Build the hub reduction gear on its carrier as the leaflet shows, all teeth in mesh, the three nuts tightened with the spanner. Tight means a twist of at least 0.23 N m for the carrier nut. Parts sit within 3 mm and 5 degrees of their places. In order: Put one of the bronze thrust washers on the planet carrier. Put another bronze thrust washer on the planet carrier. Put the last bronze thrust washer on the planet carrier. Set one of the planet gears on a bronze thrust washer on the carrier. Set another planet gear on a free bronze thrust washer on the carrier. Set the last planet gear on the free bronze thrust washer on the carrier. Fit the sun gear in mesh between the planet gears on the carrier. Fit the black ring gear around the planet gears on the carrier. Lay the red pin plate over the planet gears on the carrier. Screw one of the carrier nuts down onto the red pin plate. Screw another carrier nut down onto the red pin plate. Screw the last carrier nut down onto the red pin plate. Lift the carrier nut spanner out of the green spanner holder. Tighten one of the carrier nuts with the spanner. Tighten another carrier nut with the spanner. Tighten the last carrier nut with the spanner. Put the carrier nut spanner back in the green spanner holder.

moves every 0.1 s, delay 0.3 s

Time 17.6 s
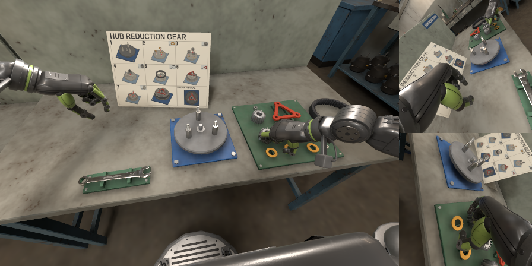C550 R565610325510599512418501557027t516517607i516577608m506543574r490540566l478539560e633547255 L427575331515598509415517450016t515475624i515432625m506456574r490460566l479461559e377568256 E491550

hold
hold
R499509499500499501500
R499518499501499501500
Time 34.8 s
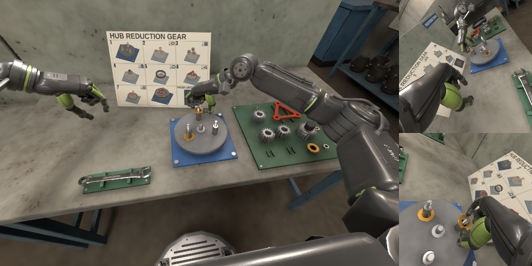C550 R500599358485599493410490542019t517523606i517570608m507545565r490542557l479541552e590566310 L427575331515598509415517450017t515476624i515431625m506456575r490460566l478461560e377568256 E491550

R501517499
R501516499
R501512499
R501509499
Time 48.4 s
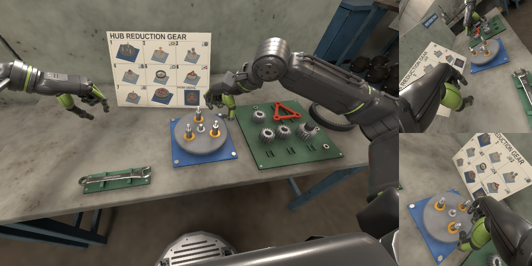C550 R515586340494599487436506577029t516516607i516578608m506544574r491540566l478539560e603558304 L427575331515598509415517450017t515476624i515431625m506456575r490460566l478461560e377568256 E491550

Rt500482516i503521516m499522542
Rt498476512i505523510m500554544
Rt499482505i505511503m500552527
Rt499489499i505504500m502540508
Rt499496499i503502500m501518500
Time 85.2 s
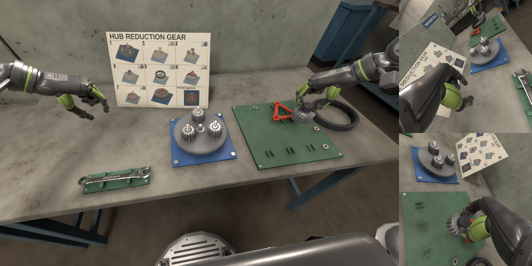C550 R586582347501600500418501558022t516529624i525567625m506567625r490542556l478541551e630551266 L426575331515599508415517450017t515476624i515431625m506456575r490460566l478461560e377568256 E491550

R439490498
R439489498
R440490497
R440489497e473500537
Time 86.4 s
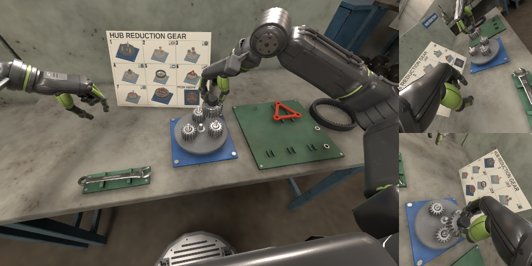C551 R509575344500600499420501560022t516529624i525567625m506567625r490543556l478542550e598553308 L427575331515599508415517450017t515476624i515431625m506456575r490460566l478461560e377567255 E491550

R500511499t503532486i496482494m500483492e500507499
Re502501499
hold
hold
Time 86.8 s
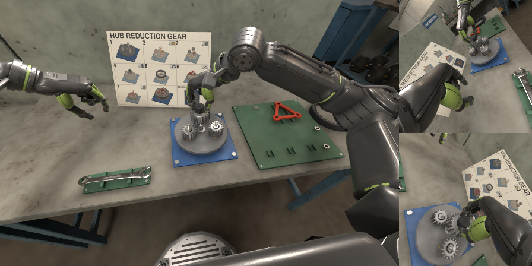C550 R501583344500600500420500560022t516529624i525567625m506567625r490543556l478542551e591556311 L427575330515598509415517450017t515476624i515431625m506456575r490460566l478461560e377567255 E491550

R501496499
hold
R502496499
R503496499
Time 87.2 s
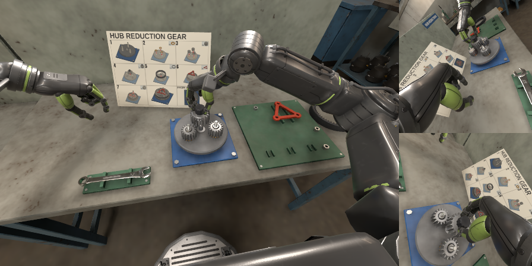C550 R501583344500600500420500560023t516529624i524567625m506567625r490543556l478542550e592557311 L427575330515598509415517450017t515476624i515431625m506456575r490460566l478461560e377567255 E491550

hold
hold
hold
R500499499500495500500
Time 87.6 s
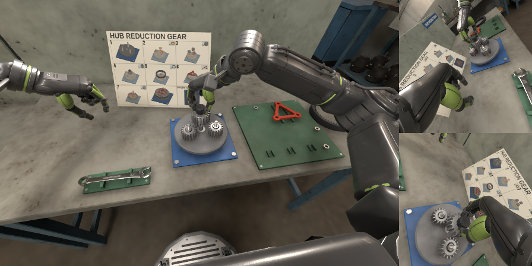C550 R502583344500600500420500560023t516529624i524567625m506567625r490543556l478542550e592556311 L427575330515598509415517450017t515476624i515431625m506456575r490460566l478461560e377567255 E491550

R501502500500491500500
R501504500500493500500
R501504499
R501504498
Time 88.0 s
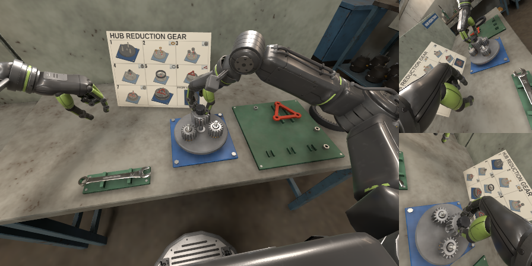C550 R502584344500600500418500558023t516529624i524567625m506567625r490543556l478542550e592557311 L427575330515598509415517450017t515476624i515431625m506456575r490460566l478461560e377567255 E491550

R501503499
R501504499
R500503499
R500501499
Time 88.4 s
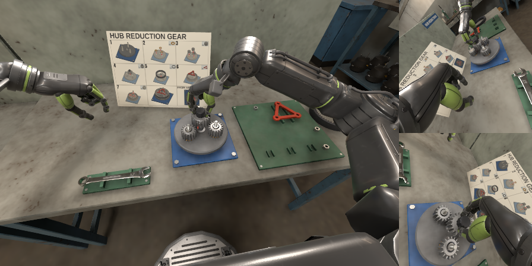C550 R502587344500600499415500553022t516529624i524567625m506567625r490543556l478542550e593559310 L427575330515598509415517450017t515476624i515431625m506456575r490460566l478461560e377567255 E491550

hold
Rt501532486
hold
hold
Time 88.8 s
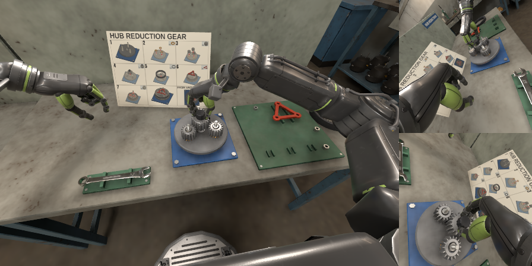C550 R502589344500600499415501553023t516529624i524567625m506567625r490543556l478542550e593560310 L427575331515598509415517450017t515476624i515431625m506456575r490460566l478461560e377567255 E491550

hold
hold
R500496499
hold
hold
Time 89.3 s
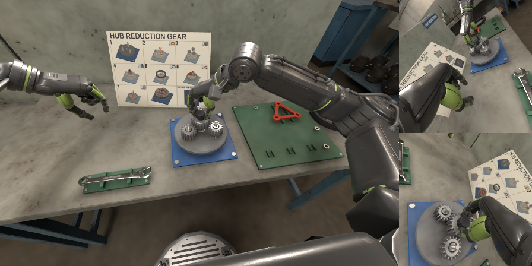C550 R502590344500600499415501553023t516529624i524567625m506567625r490543556l478542550e593560310 L427575331515598509415517450017t515476624i515431625m506456575r490460566l478461560e377567255 E491550

R500500498
R500505498
R500508499
R500507500
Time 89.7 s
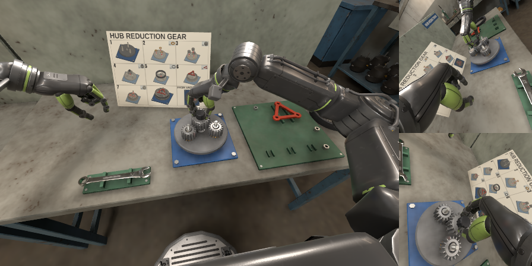C550 R502590344500600499415501553023t515529624i524567625m506567625r490543556l478542550e593560310 L427575331515598509415517450017t515476624i515431625m506456575r490460566l478461560e377567255 E491550

R500504499
R500502499
hold
hold
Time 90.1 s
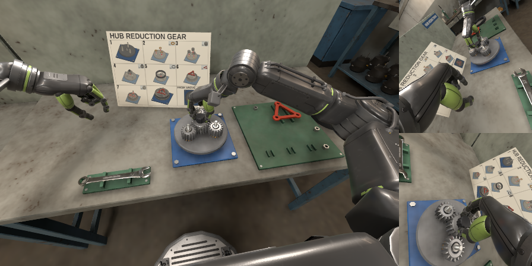C550 R502594344500600499415501553023t515529624i524567625m506567625r490543556l478542550e593562310 L427575331515598509415517450017t515476624i515431625m506456575r490460566l478461560e377567255 E491550

R500497500
hold
R500499499t502525491i498487496m500487494
R500498499t500509498i499495499m500495498
Rt500499500i500501500m500501500
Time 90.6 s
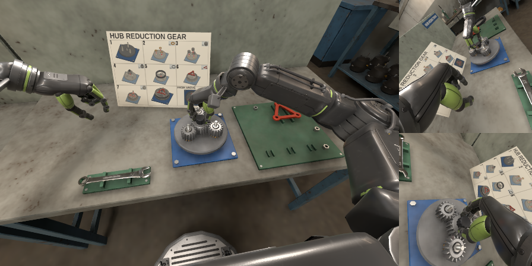C550 R502595344500600499415501553023t515529624i524567625m506567625r490543556l478542550e593563309 L427575331515598509415517450017t515476624i515431625m506456575r490460566l478461560e377567255 E491550

R500497500t500497500i500504500m500503500
R500495499t500496499i500506500m500506500
R501486499t500495499i500506500m500506500r500498504l500498504
R501476499i500502500m500503500r500499504l500499503
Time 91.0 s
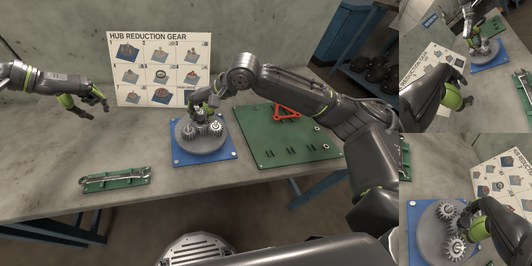C550 R502595344500600499415500553025t515527625i524567625m506567625r490543556l478542550e593563309 L427575331515598509415517450017t515476624i515431625m506456575r490460566l478461560e377567255 E491550

R501471499t500498500r500498507l501498506
R501473498l501499503
R501483498r500500504l500500502
Rr500500502l500500502
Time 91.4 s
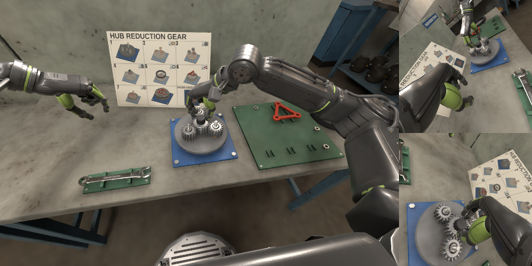C550 R502589345500600500415500553037t515521624i524573625m506573625r490541559l478540553e593560310 L427575331515598509415517450017t515476624i515431625m506456575r490460566l478461560e377567256 E491550

Rr500500502l501499502
Rl501499503
Rr500500502
hold
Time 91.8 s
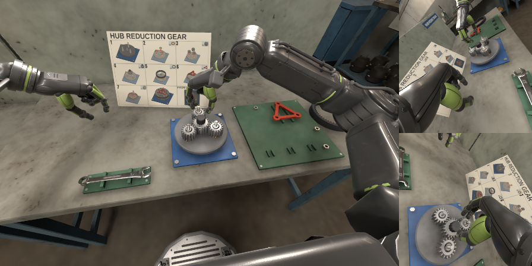C550 R502582344500600500415500553037t515521624i524572625m506573625r490541564l478540556e592557311 L427575331515598509415517450017t515476624i515431625m506456575r490460566l478461560e377567256 E491550

hold
R502500499
hold
R501499500
hold
